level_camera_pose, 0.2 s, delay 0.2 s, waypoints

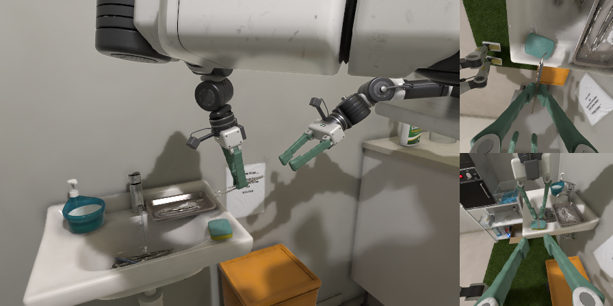R 163 256 783, -79 52 -32, -39 -3 92, 35. L 22 298 738, 24 97 9, -35 0 94, 5. Camera 1236, -1 28 96, 100 2 0
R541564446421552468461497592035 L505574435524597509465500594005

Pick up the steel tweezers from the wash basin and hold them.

R529570443420552469462497593035 L506574435524597509465500594000
